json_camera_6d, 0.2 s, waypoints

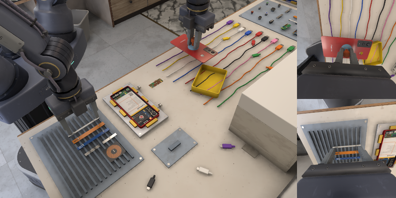R -186 64 664, 5 66 75, 76 -51 40, 75. L 156 -194 824, 5 66 75, 64 55 -53, 18. Camera 1372, -5 -66 -75
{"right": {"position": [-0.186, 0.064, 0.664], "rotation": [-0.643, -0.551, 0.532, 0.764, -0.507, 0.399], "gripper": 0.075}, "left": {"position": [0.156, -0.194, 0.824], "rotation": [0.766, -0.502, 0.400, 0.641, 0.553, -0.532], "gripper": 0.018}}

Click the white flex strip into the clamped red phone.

{"right": {"position": [-0.185, 0.067, 0.668], "rotation": [-0.643, -0.551, 0.532, 0.764, -0.506, 0.399], "gripper": 0.075}, "left": {"position": [0.156, -0.195, 0.824], "rotation": [0.766, -0.503, 0.400, 0.641, 0.554, -0.532], "gripper": 0.000}}
